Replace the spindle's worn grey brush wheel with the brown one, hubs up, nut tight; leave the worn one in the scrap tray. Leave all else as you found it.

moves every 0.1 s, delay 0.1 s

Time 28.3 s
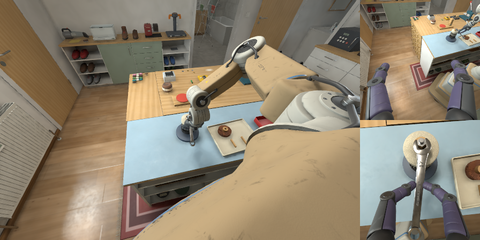C547 R520643366495590544599500511012t500484647i500513646e565547360 L365562212513551585599491490126t500575646i500426647e411533134 E458548

R511506504499490500500e511503498
R511505505499491500500e511502498
R511505505498491500500
R510505504498490500500
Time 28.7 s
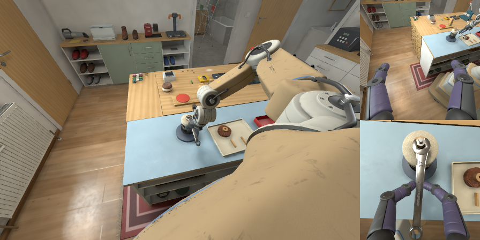C547 R524643367489590542597500526012t500485647i500513646e576548358 L365562212513551585599491490126t500575646i500426647e411533134 E458548

R509505504499491500500
R507505504499494500500
R505505503499496500500
hold
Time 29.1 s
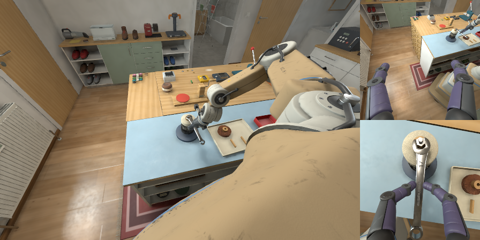C547 R526643368485590541594500535012t500485647i500513646e582548355 L365562212513551585599491490126t500575646i500426647e410533134 E458548

hold
hold
hold
hold
R501504502500502499500
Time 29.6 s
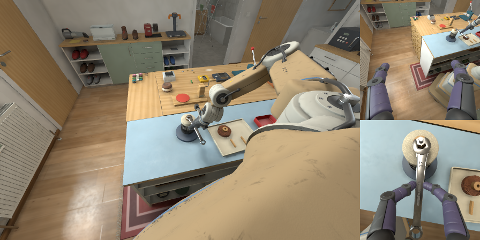C547 R526644368484590541593500536012t500485647i500513646e583548355 L365562212513551585599491490126t500575646i500426647e410533134 E458548

R500504501500503499500
R501504500
R504504498499501500500
R508504495
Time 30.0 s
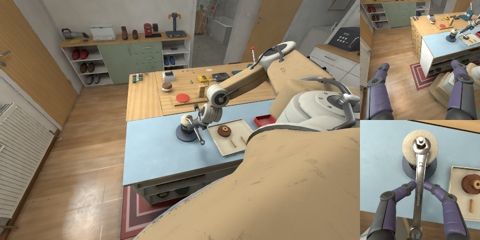C547 R526643367486590542594499534012t500485647i500513646e581548356 L365562212513551585599491490126t500575646i500426647e410533134 E458548

R509504493
R509502494
R509498495499500499500t500517493i500481492
R507490497499499499500
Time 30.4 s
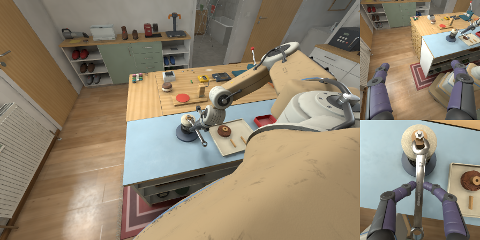C547 R528642363486590541594500533012t500485646i500514646e584548355 L365562212513551585599491490126t500575646i500426647e410533134 E458548

R507484500499500498500
R514488506499504498500
R521495511500509498500i500479490
R528502515500514498500
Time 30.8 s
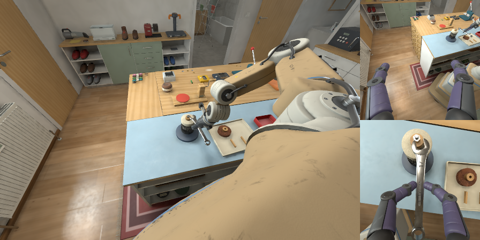C547 R533635363489590542597500525012t500486646i500514647e588545353 L365562212513551585599491490126t500575646i500426647e410533134 E458548

R532505517500516498500
R534507517499517498500
R534508515499517498500
R533513512499517498500
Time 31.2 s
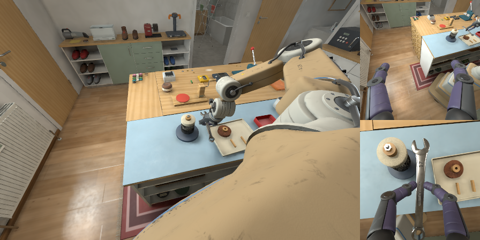C547 R544635368499590544600501500012t500486646i500514647e592544351 L365562212513551585599491490126t500575646i500426647e410533134 E458548

R531518510499518498500
R531522509499520499500
R530523509500520499500
R531524508499520499500
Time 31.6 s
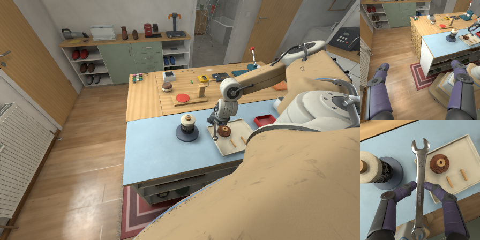C547 R558641371514590542595500469012t500486646i500514647e593546350 L365562212513551585599491490126t500575646i500426647e410533134 E458548

R531524507499520499500
R530523505500520500500
R530522504500521500500
R530522503499521500500
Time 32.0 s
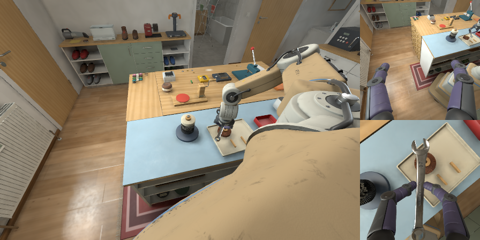C547 R570649373525590536582500443012t500486646i500514647e592549350 L365562212513551585599491490126t500575646i500426647e410533134 E458548

R531522502499521500500
R530522500500520500500e502508498
R531522499500520500500e503510496
R531522499500520500500e502506498
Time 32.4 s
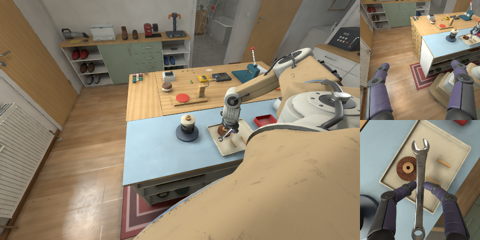C547 R581656372533590529565500424012t500486646i500514647e592553350 L365562212513551585599491490126t500575646i500426647e410533134 E458548

R530522498499521500500e500505499
R530521497499521500500
R529521497500520500500
R526522497500517500500
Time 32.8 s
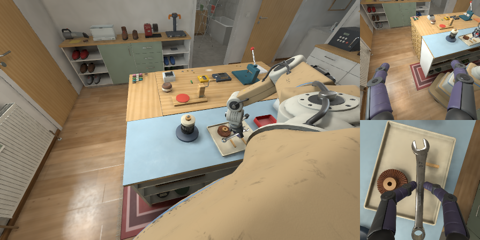C547 R594664370540590518541500409012t500486646i500514647e591557350 L365562212513551585599491490126t500575646i500426647e410533134 E458548

R521522498500514499500
R512522500500508499500
R505523501
R502521502
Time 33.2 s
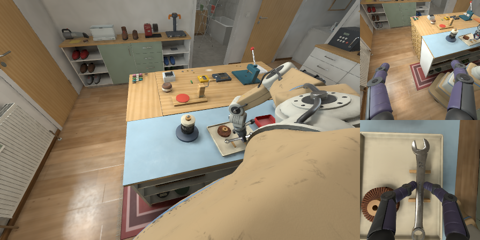C547 R600673368543590512525500403012t500486646i500515647e587563350 L365562212513551585599491490126t500575646i500426647e410533134 E458548

R501517502
R501514502 L502502504
R501511503
R501509503
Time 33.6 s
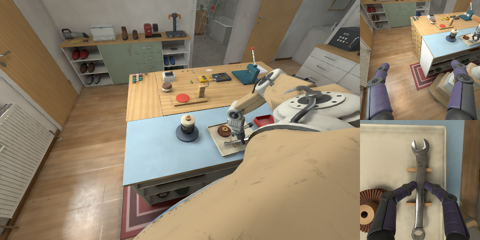C547 R601678368543590512525500403012t500486646i500515647e584566350 L365562212513551585599491490126t500575646i500426647e410533134 E458548

hold
hold
hold
R501504502499501500500t500508497i500489496
Rt500501500i500499500
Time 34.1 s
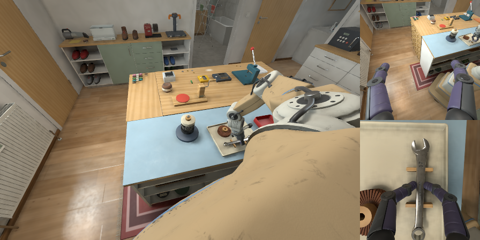C547 R601679369543590511525500403012t500486646i500515647e584567350 L365562212513551585599491490126t500575646i500426647e410533134 E458548

Rt500498500i500502500
R501504503500500500500t500496500i500504500
Rt500493499i500506499
R502502502
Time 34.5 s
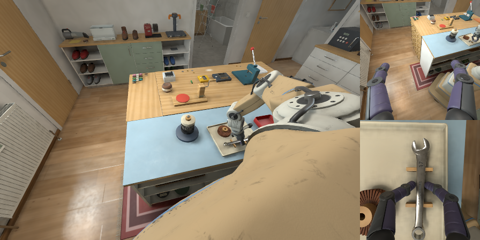C547 R600678369542590512525501403021t500481646i500519647e584567350 L365562212513551585599491490126t500575646i500426647e410533134 E458548

R502493502t500497500i500502500
R501483503499500500500
R501474503
R501472502
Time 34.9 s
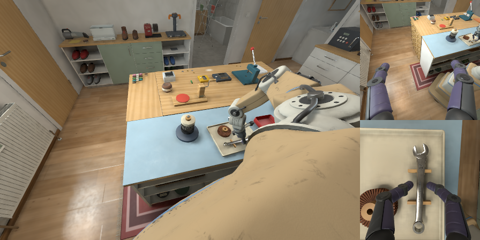C547 R601669369542590512526500403026t500478646i500521647e589560350 L365562212513551585599491490126t500575646i500426647e410534134 E458548

R502475502
R502481502
R501491503
hold
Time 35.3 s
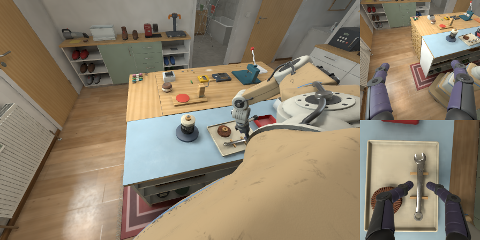C547 R600661369542590512526501403026t500478646i500521647e594554348 L365562212513551585599491490126t500575646i500426647e410533135 E458548

hold
hold
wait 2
R502504501
hold
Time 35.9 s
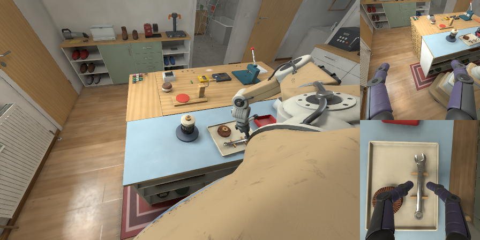C547 R601661369542590511526500403026t500478646i500521647e594554348 L365562212513551585599491490126t500575646i500426647e410533134 E458548

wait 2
Rt500498501i500502501
Rt500485504i500515503
Rt500467504i500534503
Rt500460500i500541500
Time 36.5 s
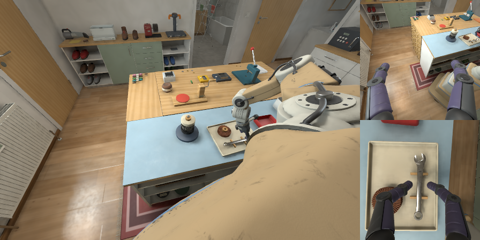C547 R601661368542590511526500403059t500461651i500537651e595554348 L365562212513551585599491490126t500575646i500426647e410533134 E458548

Rt500465496i500537496
hold
Rt500490497i500511497
hold
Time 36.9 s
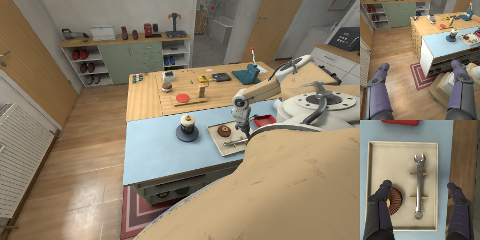C547 R601661369542590511526500403126t500426647i500572647e595554348 L365562212513551585599491490126t500575646i500426647e410533134 E458548

Rt500499499
R498501507500504501500t500512500i500488500
R492494515502509503500i500488500
R486488523504514505500t500511499i500489499
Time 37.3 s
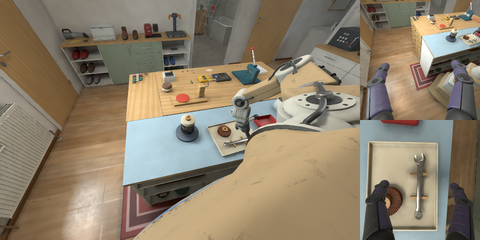C547 R599659371541591510520502402111t500435647i500564647e594554348 L365562212513551585599491490126t500575646i500426647e410533134 E458548

R483484528505517506500t500507499i500490499
R482483530505519506500t500506500i500489500
R480482530506520506500t500505500i500488500
R479481529507523506500t500506500i500488498
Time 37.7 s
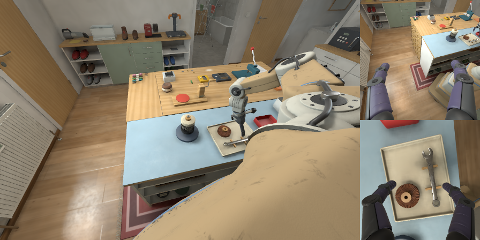C547 R591651381535593509494511401090t500444646i500551647e592552350 L365562212513551585599491490126t500575646i500426647e410533134 E458548

R478481527507524506500t500507500i500488493
R477481526506526507500t500508500i500487487e494487505
R476481525506526507500t500508499i500488487
R474484524506527506500t500508495i500489491
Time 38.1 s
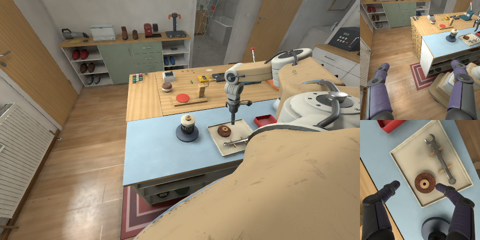C547 R583642390529595507463518409066t500452646i500535637e586549353 L365562212513551585599491490126t500575646i500426647e410533134 E458548

R470488524506529506500t500508492i500490496
R467493522505529506500t500509489i500491499
R463497520505529507500t500512489i500495500
R462499517504529506500t500510493i500497500e480492506
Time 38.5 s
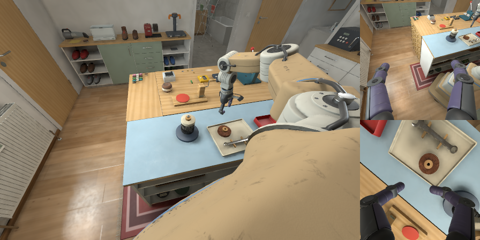C547 R570636398523597506428521434042t500464636i500523631e575549357 L365562212513551585599491490126t500575646i500426647e410533134 E458548

R461500514504530506500t500507496e480487506
R460500510504530506500t500505499e483483505
R461500506503529506500t500505500e488486503
R461500502502529506500t500505500e490486503
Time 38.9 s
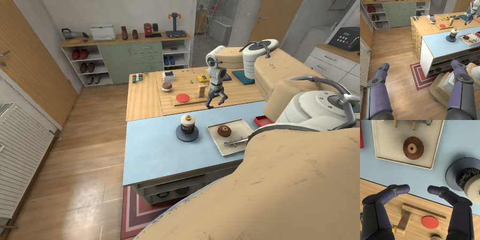C547 R554634401516599505406517471031t500474630i500522631e564546360 L365562212513551585599491490126t500575646i500426647e410533134 E458548

R461500499501528506500t500503500e493488501
R461500496501526506500e496488502
R461500494500525505500e495489501
R462499491500523505500e498488501
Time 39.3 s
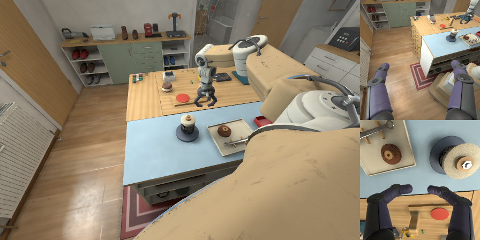C547 R536632398509600503401508514027t500478630i500522631e558544361 L365562212513551585599491490126t500575646i500426647e411534134 E458548

R464500488499521505500e500489500
R464500487499519506500e500488500
R465504486498517505500e497495500 Le501496499
R472510490498513504500e496500500
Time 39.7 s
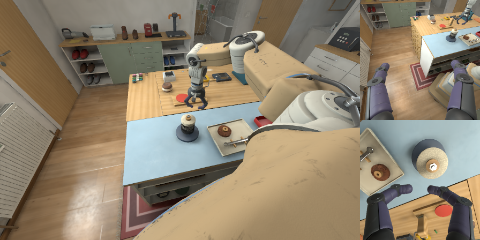C547 R521632391502600501408502540027t500478630i500522631e555543361 L365563212513551585599491490126t500575646i500426647e411534134 E458548

R486519497
R494519502
R499514503
hold
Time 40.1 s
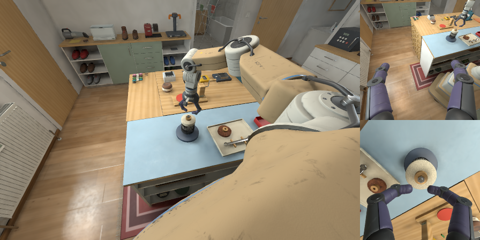C547 R518636389500600500411500545027t500478630i500522631e553546360 L365562212513551585599491490126t500575646i500426647e411534134 E458548

hold
hold
hold
hold
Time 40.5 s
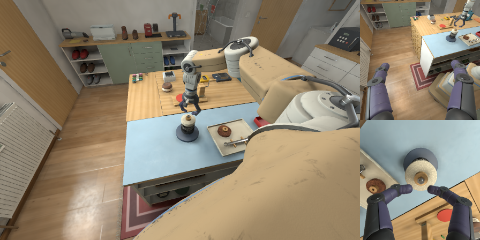C547 R518637389500600500411500545027t500478630i500522631e554546361 L365562212513551585599491490126t500575646i500426647e411534134 E458548

R498503505
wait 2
R499503503
hold
R499504504
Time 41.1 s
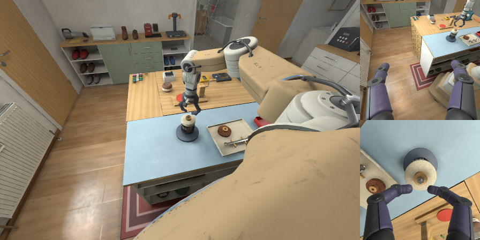C547 R518637389500600500411500545027t500478630i500522631e553546360 L365562212513551585599491490126t500575646i500426647e411534134 E458548

R499511503
R498518502
R498519503
R498517503500499501500
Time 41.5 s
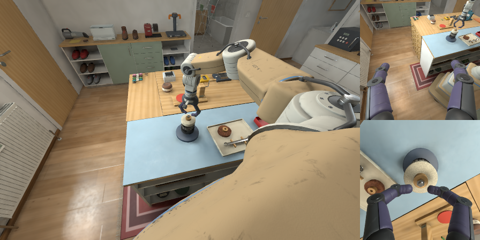C547 R517642389500600500411500545027t500478630i500522631e552549360 L365562212513551585599491490126t500575646i500426647e411534134 E458548

R499515503
R499514504499500500500
R499510504
hold
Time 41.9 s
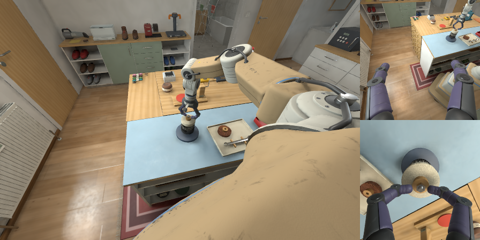C547 R517645389500600500410500544027t500478630i500522631e551551360 L365562212513551585599491490126t500575646i500426647e411534134 E458548

hold
hold
Rt500504500i500495500
hold
Rt500504500i500495500
